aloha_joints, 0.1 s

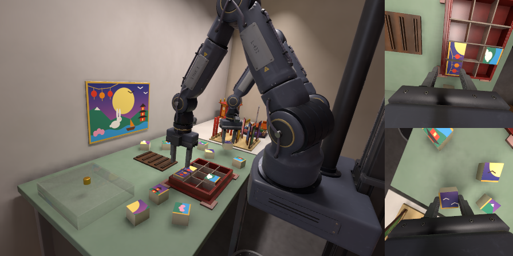R joints -14 39 -21 118 -16 25 57, 398 -217 73, 0 0 -100, 71 70 0, 45. L joints -27 41 -32 116 4 28 93, 409 191 87, 0 -2 -100, -100 -9 0, 53. Torso joints 543. Base. Camera 27 704 404, 53 -80 -27, -81 -58 10
[-0.464, 0.722, -0.565, 2.018, 0.063, 0.487, 1.626, 0.49, -0.237, 0.676, -0.366, 2.053, -0.286, 0.443, 1.001, 0.41, 0.543, 0.000, 0.000, 0.000]

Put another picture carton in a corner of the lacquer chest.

[-0.446, 0.768, -0.541, 1.865, 0.126, 0.588, 1.674, 0.49, -0.332, 0.630, -0.341, 2.050, -0.299, 0.528, 1.000, 0.39, 0.542, 0.000, 0.000, 0.000]
